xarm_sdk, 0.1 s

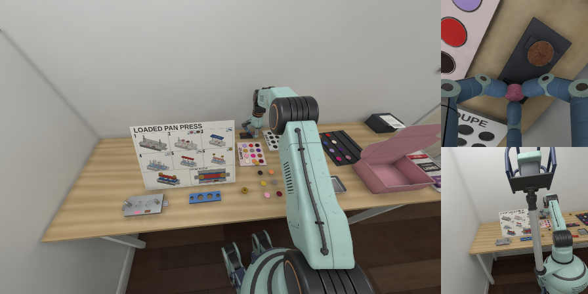R 595 -213 16, 1 0 -100, 96 -27 1, 20, tips 0 -18 132, 16 9 133, -16 9 132. Base. Camera 50 185 659, 61 -21 -77, -33 -95 0
arm.set_servo_cartesian([594.7, -213.5, 16.2, 179.6, -0.4, 74.5])
arm.set_gripper_position(119)
arm.move_thumb(0.0, -17.9, 132.3)
arm.move_index(15.7, 8.7, 132.6)
arm.move_middle(-15.8, 8.6, 132.2)
base.move(0.0, 0.0, 0.0)

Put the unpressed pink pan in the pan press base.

arm.set_servo_cartesian([593.8, -210.0, 31.2, 179.5, -0.4, 74.5])
arm.set_gripper_position(28)
arm.move_thumb(0.0, -15.0, 130.5)
arm.move_index(10.9, 6.0, 129.5)
arm.move_middle(-10.9, 5.9, 129.5)
base.move(-0.1, 0.1, 0.0)
